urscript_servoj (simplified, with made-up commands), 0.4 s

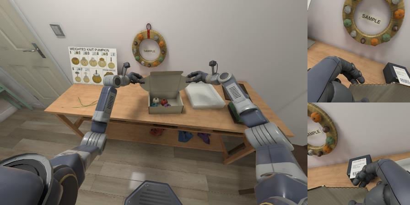R joints 29 72 -58 44 95 -46 21, 755 -152 995, 13 81 -57, 99 -16 0, 28, tips 15 26 124, 24 68 125, 6 69 125, -10 40 66, -21 39 59. L joints 23 47 -25 76 37 -58 51, 705 163 994, 37 -73 -57, -89 -45 0, 28, tips 15 -25 124, 23 -68 125, 6 -69 125, -10 -40 66, -21 -39 59. Torso joints 537. Base. Camera 115 10 1399, 69 9 -72, 12 -99 0
right: servoj([0.5080, 1.2601, -1.0182, 0.7602, 1.6557, -0.7942, 0.3716])
right: rq_move(181)
right: set_thumb([0.015, 0.026, 0.124])
right: set_index([0.024, 0.068, 0.125])
right: set_middle([0.006, 0.069, 0.125])
right: set_ring([-0.010, 0.040, 0.066])
right: set_little([-0.021, 0.039, 0.059])
left: servoj([0.4005, 0.8224, -0.4289, 1.3321, 0.6509, -1.0132, 0.8832])
left: rq_move(180)
left: set_thumb([0.015, -0.025, 0.124])
left: set_index([0.023, -0.068, 0.125])
left: set_middle([0.006, -0.069, 0.125])
left: set_ring([-0.010, -0.040, 0.066])
left: set_little([-0.021, -0.039, 0.059])
set_torso([0.537])
set_base([0.000, 0.000, 0.0000])

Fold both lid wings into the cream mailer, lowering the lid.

right: servoj([0.5099, 1.2598, -1.0180, 0.7626, 1.6555, -0.7949, 0.3720])
right: set_thumb([0.015, 0.026, 0.125])
right: set_index([0.024, 0.068, 0.126])
right: set_middle([0.006, 0.069, 0.126])
left: servoj([0.4040, 0.8229, -0.4272, 1.3314, 0.6549, -1.0146, 0.8781])
left: rq_move(181)
left: set_index([0.023, -0.067, 0.125])
set_base([0.000, 0.000, 0.0001])
